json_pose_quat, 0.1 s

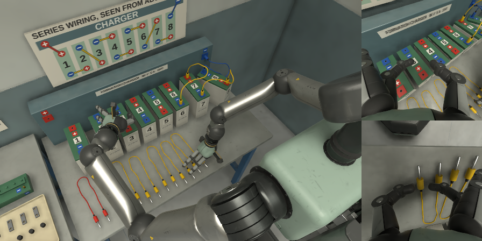R 426 42 761, -2 19 -98, -11 98 19, 25, tips 0 -22 129, 23 103 129, 0 20 130, -23 102 129. L 678 310 1024, 69 -49 -53, -61 -79 -6, 33, tips 0 26 145, 23 -103 129, 0 -25 146, -23 -101 130. Base. Camera 7 451 1918, 48 -31 -82, -51 -86 2
{"right": {"position": [0.426, 0.042, 0.761], "rotation": [0.004, 0.057, -0.994, -0.094], "gripper": 0.025, "thumb": [0.000, -0.022, 0.129], "index": [0.023, 0.103, 0.129], "middle": [0.000, 0.020, 0.130], "ring": [-0.023, 0.102, 0.129]}, "left": {"position": [0.678, 0.310, 1.024], "rotation": [0.130, 0.825, -0.293, 0.466], "gripper": 0.033, "thumb": [0.000, 0.026, 0.145], "index": [0.023, -0.103, 0.129], "middle": [0.000, -0.025, 0.146], "ring": [-0.023, -0.101, 0.130]}, "base": [0.000, 0.000, 0.000]}

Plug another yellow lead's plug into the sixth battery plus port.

{"right": {"position": [0.426, 0.043, 0.749], "rotation": [0.000, 0.062, -0.994, -0.094], "thumb": [0.000, -0.022, 0.128], "middle": [0.000, 0.021, 0.131]}, "left": {"index": [0.023, -0.102, 0.129], "middle": [0.000, -0.024, 0.146], "ring": [-0.023, -0.102, 0.130]}}
